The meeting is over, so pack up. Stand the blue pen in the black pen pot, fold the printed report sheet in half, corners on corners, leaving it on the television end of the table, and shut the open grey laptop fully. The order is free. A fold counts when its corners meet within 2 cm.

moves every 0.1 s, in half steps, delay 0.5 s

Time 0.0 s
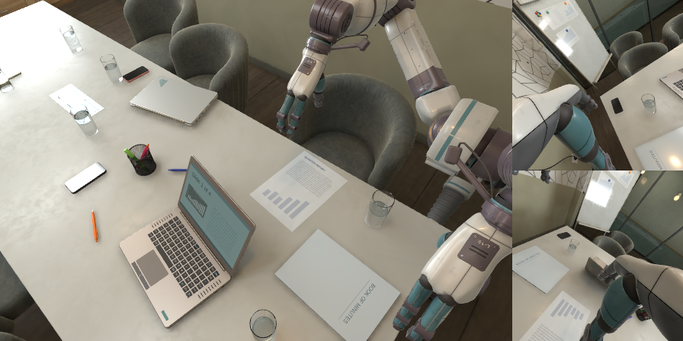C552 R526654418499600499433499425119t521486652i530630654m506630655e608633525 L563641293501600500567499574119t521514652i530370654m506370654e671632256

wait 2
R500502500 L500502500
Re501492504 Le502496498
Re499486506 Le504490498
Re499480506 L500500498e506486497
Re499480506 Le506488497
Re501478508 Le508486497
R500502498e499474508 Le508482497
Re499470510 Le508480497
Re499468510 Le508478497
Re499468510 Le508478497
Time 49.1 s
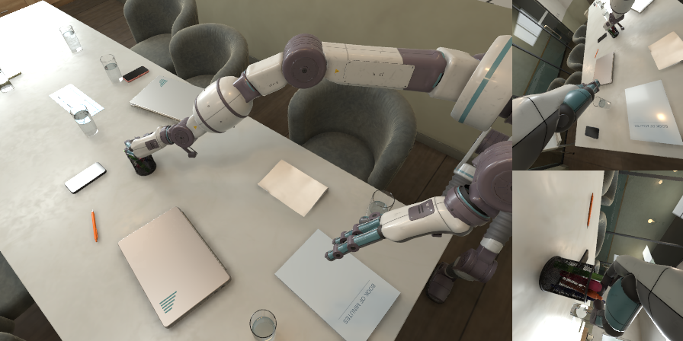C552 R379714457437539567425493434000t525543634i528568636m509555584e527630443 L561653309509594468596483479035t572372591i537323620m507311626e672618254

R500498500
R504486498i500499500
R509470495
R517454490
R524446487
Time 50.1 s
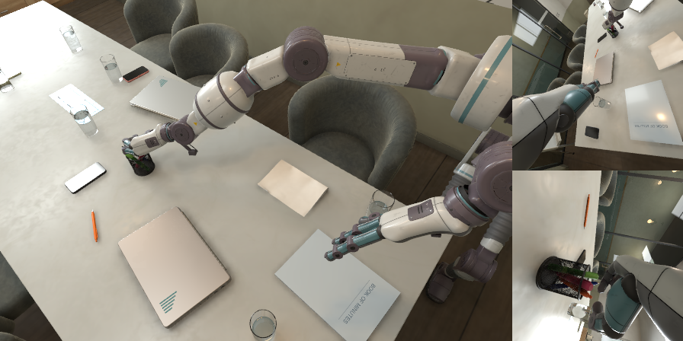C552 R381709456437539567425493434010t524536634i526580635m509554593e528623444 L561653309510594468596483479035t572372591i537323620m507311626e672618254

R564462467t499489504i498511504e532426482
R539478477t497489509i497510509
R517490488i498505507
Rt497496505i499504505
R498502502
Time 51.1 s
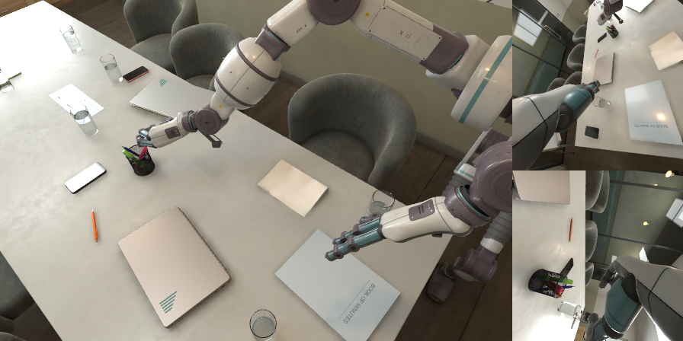C552 R405687442437539567426493434037t521518642i523597643m509555593e540587444 L562653309509594468596483479035t572372591i537323620m507311626e672618254

hold
hold
hold
hold
hold
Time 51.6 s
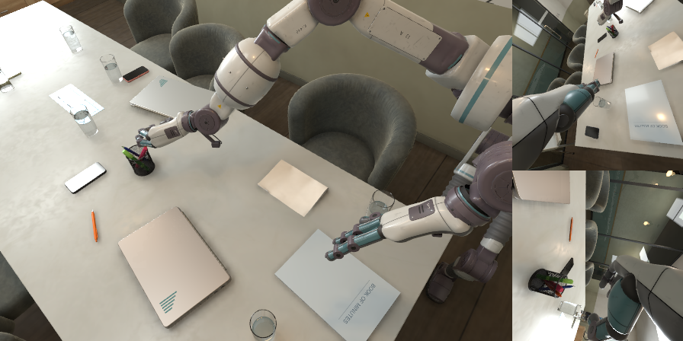C552 R405687443437539567425493434038t522518643i522599645m509555593e540587443 L561653309509594468596483479035t572372591i537323620m507311626e672618254

hold
hold
hold
hold
hold
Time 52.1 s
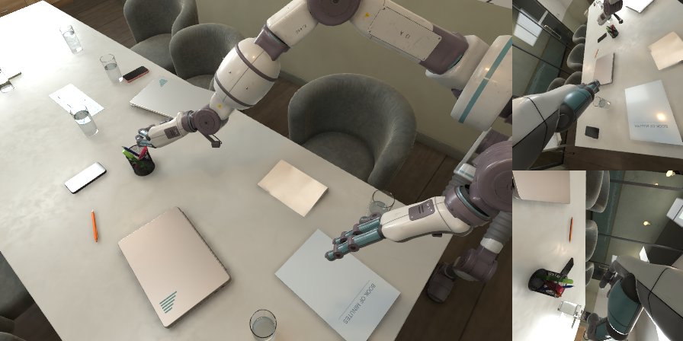C552 R405687443437539567425493434038t522518643i522599645m509555593e540587443 L561653309509594468596483479035t572372591i537323620m507311626e672618254

done
